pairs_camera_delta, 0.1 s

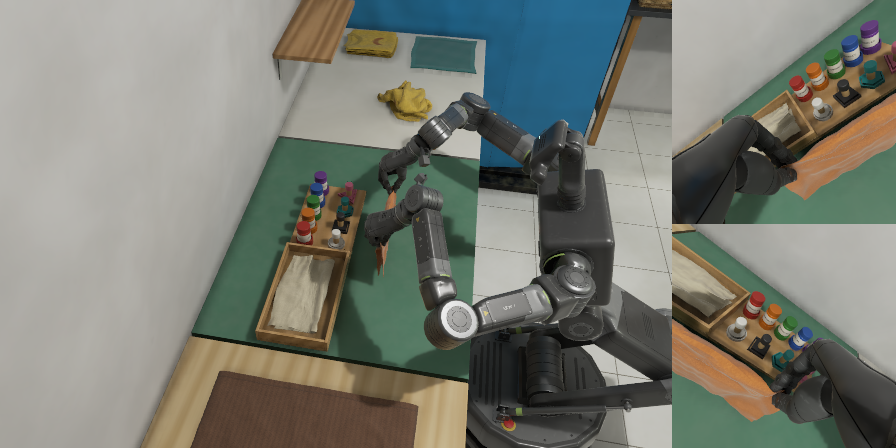R 161 -104 1752, -1 75 66, -98 -13 13, 0, tips 15 38 124, 23 49 125, 7 50 125, -11 43 56, -22 42 51. L 118 46 1606, 3 66 75, 97 15 -17, 0, tips 16 -38 126, 24 -52 126, 7 -50 126, -11 -43 56, -22 -42 51. Base. Camera 1327, -1 -71 -71

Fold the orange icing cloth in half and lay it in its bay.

R: position x=+0 y=+1 z=+0 rotation rx=+0.0 ry=+0.0 rz=+0.0 grip=+1 thumb thumb_x=+4 thumb_y=+33 thumb_z=-16 index index_x=-5 index_y=-17 index_z=-8 middle middle_x=-3 middle_y=-16 middle_z=-10 ring ring_x=+0 ring_y=+0 ring_z=+0 little little_x=+1 little_y=-1 little_z=+0 | L: position x=-1 y=+1 z=+0 grip=+1 thumb thumb_x=+4 thumb_y=-38 thumb_z=-19 index index_x=-5 index_y=+18 index_z=-8 middle middle_x=-3 middle_y=+17 middle_z=-11 ring ring_x=+0 ring_y=+0 ring_z=+0 little little_x=+1 little_y=+1 little_z=+0 | base forward=+0 left=+60 turn_left=+0.0
